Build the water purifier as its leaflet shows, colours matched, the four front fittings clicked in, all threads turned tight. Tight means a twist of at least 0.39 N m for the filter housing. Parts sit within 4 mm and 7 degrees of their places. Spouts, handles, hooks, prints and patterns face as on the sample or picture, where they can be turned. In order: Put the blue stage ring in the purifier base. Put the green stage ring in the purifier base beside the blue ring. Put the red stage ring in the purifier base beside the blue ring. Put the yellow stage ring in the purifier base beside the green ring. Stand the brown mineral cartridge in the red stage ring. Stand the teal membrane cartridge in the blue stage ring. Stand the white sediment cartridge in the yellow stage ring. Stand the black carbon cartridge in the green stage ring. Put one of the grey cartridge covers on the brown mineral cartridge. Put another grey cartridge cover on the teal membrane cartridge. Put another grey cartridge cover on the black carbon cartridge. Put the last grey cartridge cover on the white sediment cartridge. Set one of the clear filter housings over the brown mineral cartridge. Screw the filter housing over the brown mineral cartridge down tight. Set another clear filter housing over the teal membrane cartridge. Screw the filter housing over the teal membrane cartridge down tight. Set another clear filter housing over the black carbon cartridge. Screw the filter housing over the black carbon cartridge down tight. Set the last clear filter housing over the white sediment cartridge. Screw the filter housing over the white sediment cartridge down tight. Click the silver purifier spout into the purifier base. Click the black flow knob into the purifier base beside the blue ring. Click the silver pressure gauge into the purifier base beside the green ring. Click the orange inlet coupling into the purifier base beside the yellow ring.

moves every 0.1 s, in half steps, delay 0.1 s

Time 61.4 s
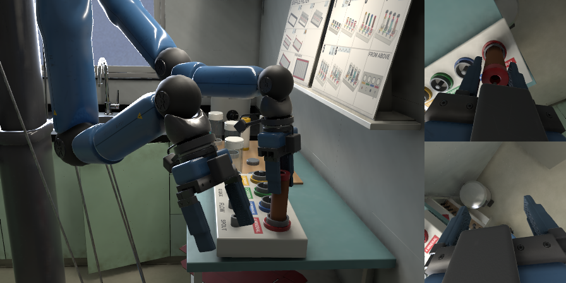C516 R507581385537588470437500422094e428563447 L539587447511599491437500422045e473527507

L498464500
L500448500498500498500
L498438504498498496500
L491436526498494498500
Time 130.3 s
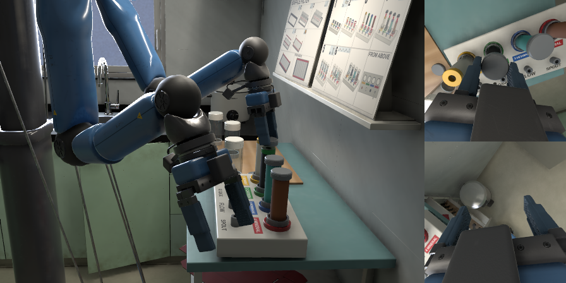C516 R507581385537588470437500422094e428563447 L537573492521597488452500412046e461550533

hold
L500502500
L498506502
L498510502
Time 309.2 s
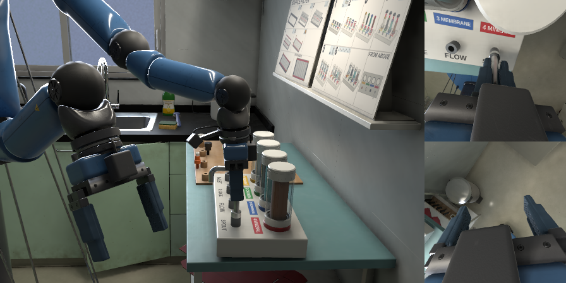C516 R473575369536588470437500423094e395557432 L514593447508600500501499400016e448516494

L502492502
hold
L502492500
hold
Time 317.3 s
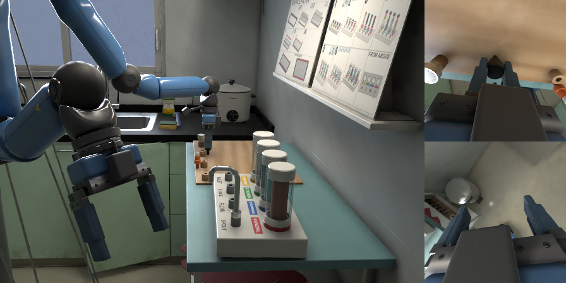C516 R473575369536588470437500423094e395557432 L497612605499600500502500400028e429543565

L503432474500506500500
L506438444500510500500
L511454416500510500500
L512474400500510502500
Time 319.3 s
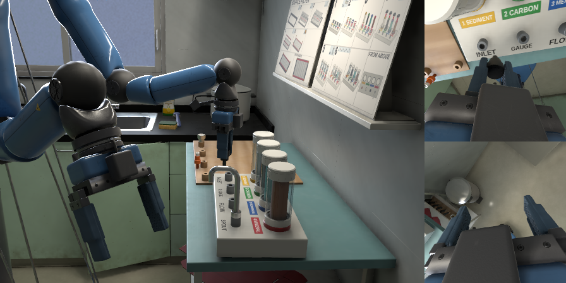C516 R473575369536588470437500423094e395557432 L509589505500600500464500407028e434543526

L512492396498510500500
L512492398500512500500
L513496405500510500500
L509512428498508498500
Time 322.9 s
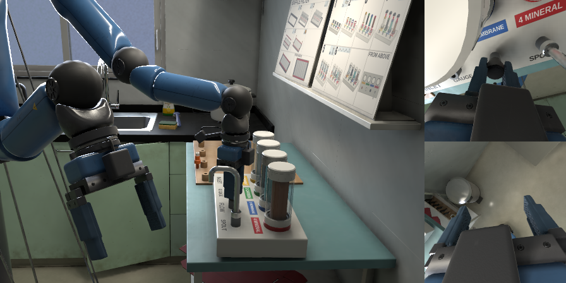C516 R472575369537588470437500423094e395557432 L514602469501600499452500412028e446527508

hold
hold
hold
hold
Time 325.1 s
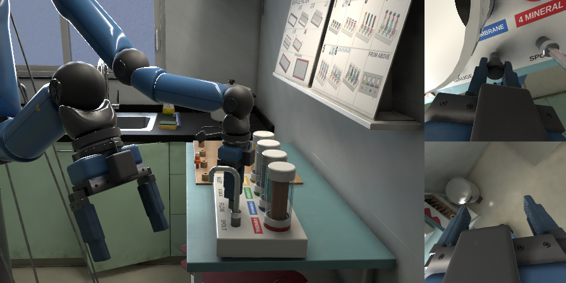C516 R473575369536588470437500423094e395557432 L514602470499600500452499412028e445528508

hold
hold
hold
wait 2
L502480500
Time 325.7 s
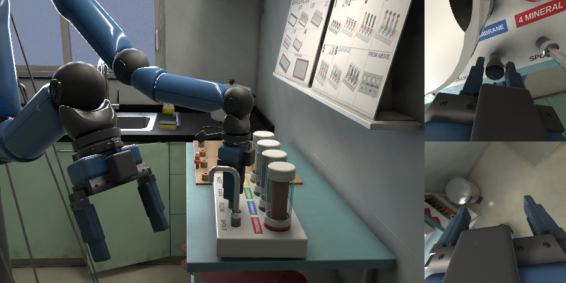C516 R473575369536588470437500423094e395557432 L514602469499600500452499412038e445528508

L506456500500500498500
L504434500
L498424508
L493436540
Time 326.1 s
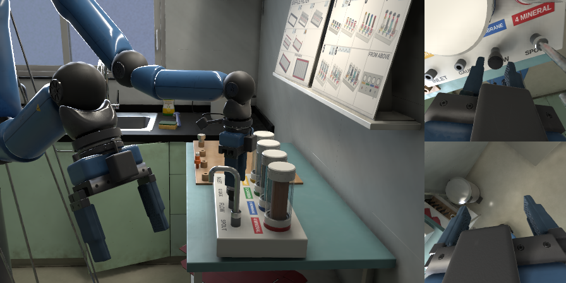C516 R473575369536588470437500423094e395557432 L514591470501600499452500412038e444529508

L487460577
L484488601
L484506609500500502503
L484514611
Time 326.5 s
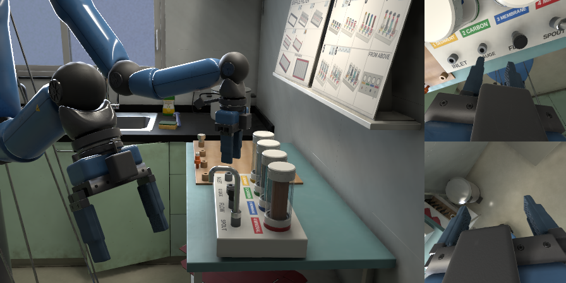C516 R473575369536588470437500423094e395557432 L512584487500600499452500412038e440537517

L484514609
L482514609
L482514607
L484514607
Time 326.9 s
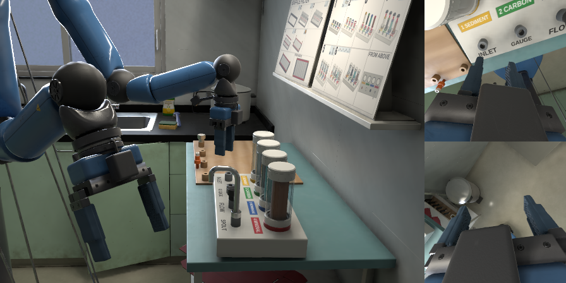C516 R473575369536588470437500423094e395557432 L508587511500600499452499412041e433544528

L484512607
L484512607
L482514609
L484514609
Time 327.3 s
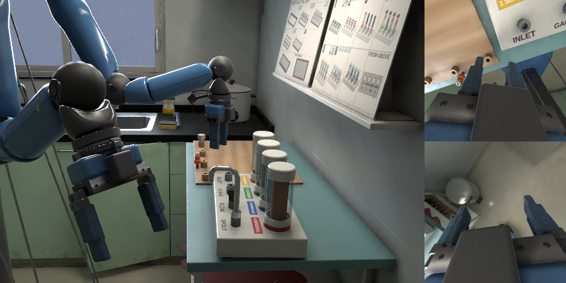C516 R473575369536588470437500423094e395557432 L504590535500600499452499412041e427548538

L484512607
L484512607
L484512607
L484512607
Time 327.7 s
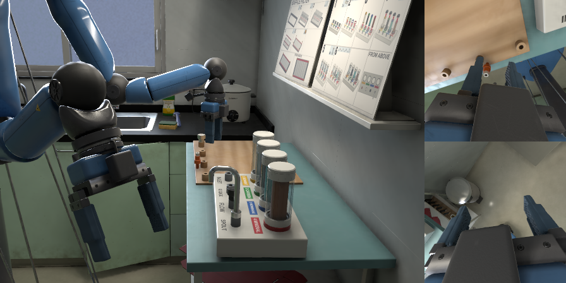C516 R473575369536588470437500423094e395557432 L501593559500600499452499412041e424549545

L484512607502500498500
L484512607
L484512607
L484512607
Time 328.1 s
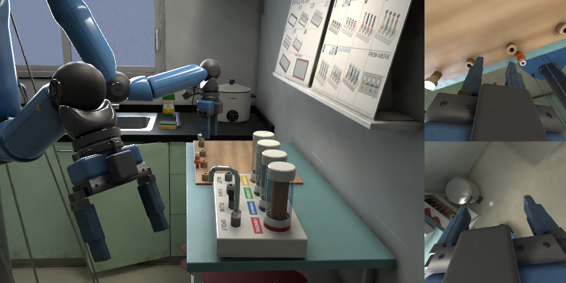C516 R473575369536588470437500423094e395557432 L497596583501600499452500412041e423549553

L484512607
L484512607
L484512607
L484510605
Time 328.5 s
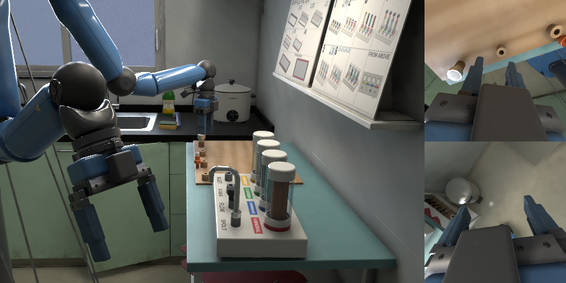C516 R473575369536588470437500423094e395557432 L493599607501600499452500412041e425545563

L484510601
L487510583
L490508562
L495512536
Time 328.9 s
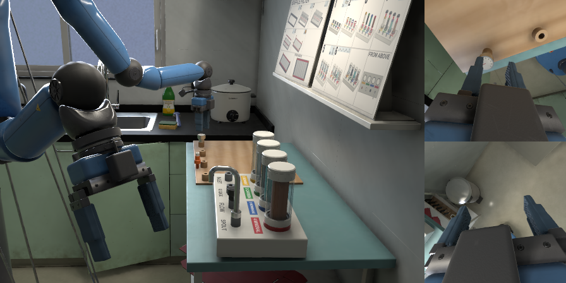C516 R473575369536588470437500423094e395557432 L490601627501600499452500412041e429539575

L498516514
L498512502
hold
hold
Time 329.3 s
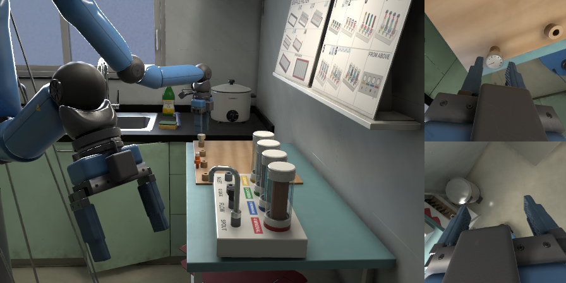C516 R473575369536588470437500423094e395557432 L490604631501600500452500412041e430537578

hold
L500508500
L502520500
L502526500
L500526500
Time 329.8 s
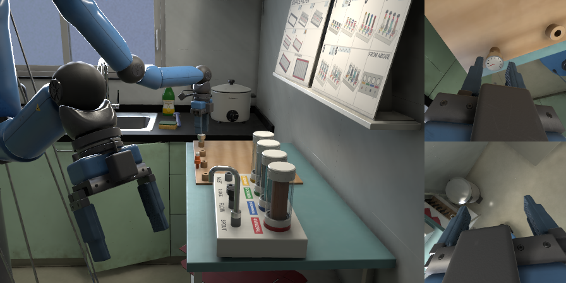C516 R473575369536588470437500423094e395557432 L490606631501600500452500412041e430537578

L500526500
L500522500
L500512500
hold
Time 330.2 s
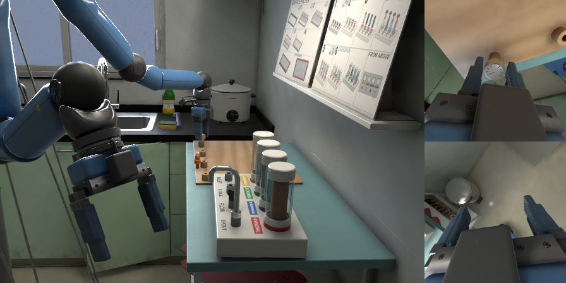C516 R473575369536588470437500423094e395557432 L490612631501600500452500412041e431536579

hold
L498498498500498500484
hold
L500500500
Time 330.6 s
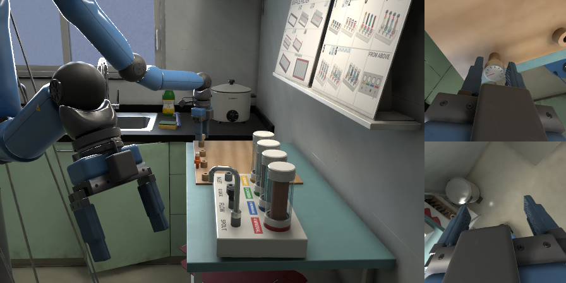C516 R473575369536588470437500423094e395557432 L490612630501600500452500412041e431536579

hold
hold
hold
L500500500500502500492
hold
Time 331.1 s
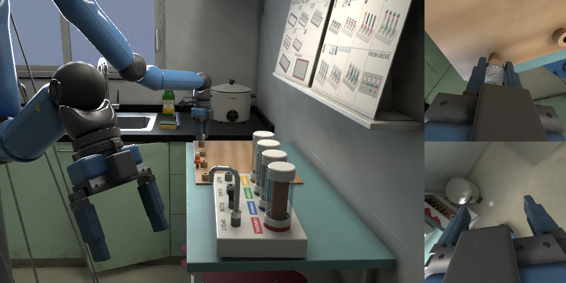C516 R473575369536588470437500423094e395557432 L490612630501600500452500412032e431536579

hold
L500484500
L500468500
L498456500500498500500
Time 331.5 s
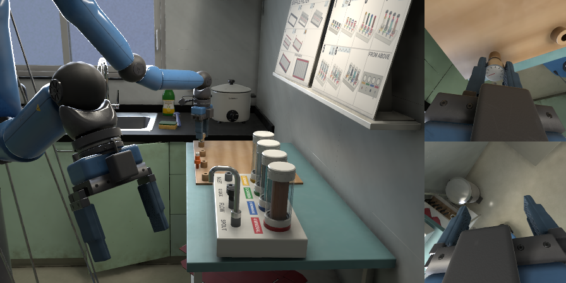C516 R473575369536588470437500423094e395557432 L490610631501600500452500412032e431536579

L500448498
L503444480500498500500
L506446456500496500500
L511464428500492500500
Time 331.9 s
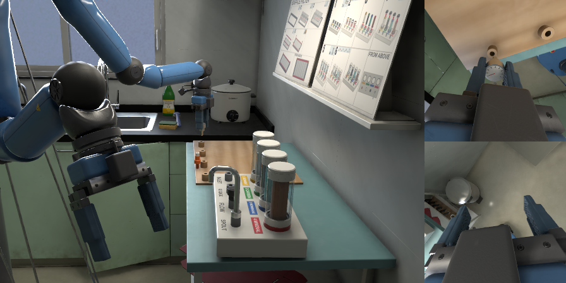C516 R473575369536588470437500423094e395557432 L490599627501600500453500412032e429538576

L517480405498492502500
L520490395498492502500
L520492393500492500500
L518492393500492500500
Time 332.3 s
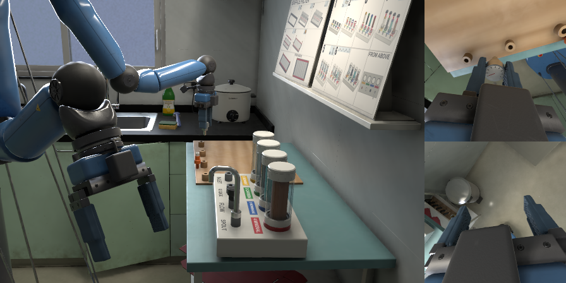C516 R473575369536588470437500423094e395557432 L494594607500600500459500409032e427544566

L518492393498492500500
L518492395498490500500
L518492395498490500500
L520492395500492500500
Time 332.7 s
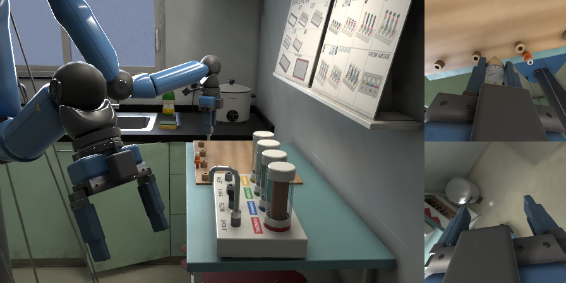C516 R473575369536588470437500423094e395557432 L498592583500600500466500406032e425548556

L518492393500492500500
L518492393498492500500
L518490395498492500500
L518490395498492500500
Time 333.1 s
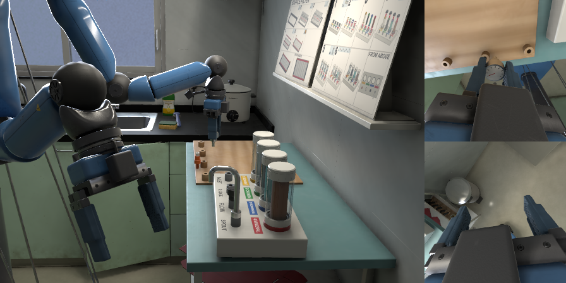C516 R473575369536588470437500423094e395557432 L502591559500600500472500404032e425549547

L518492395498492498500
L518492395500492500500
L518490395500492500500
L520490395498492500500
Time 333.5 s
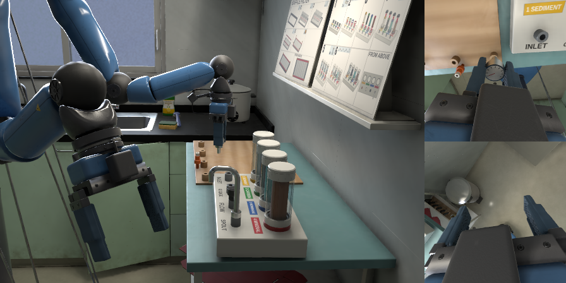C516 R473575369536588470437500423094e395557432 L507589536500600500478500403032e428548540

L518492395498492500500
L518490393500492500500
L518490395500492500500
L518492397498492498500
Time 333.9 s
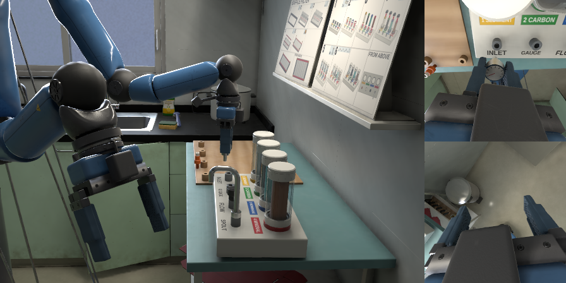C516 R473575369536588470437500423094e395557432 L511587512500600500484500401032e433544531

L517498403498492498500
L513512427500494500500
L508526454500494500500
L503528478
